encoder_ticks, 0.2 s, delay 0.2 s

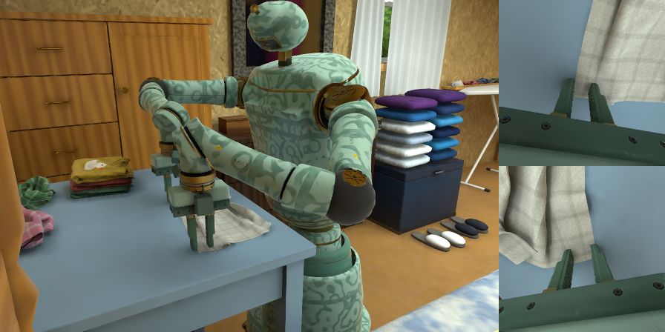R joints 109 17 -98 105 121 -99 27, 463 -23 834, 0 0 -100, 100 1 0, 27. L joints 76 48 -57 111 126 -136 9, 502 243 834, -1 1 -100, -99 14 1, 22. Torso joints 191. Base. Camera 748 876 1204, -47 -83 -30, -87 50 -1
3288,2243,927,3245,3429,927,2358,27,2911,2589,1405,3313,3485,496,2152,22,191,0,0,2048

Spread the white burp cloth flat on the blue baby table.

3285,2242,926,3240,3427,927,2355,21,2908,2586,1405,3310,3479,498,2149,18,190,0,0,2048
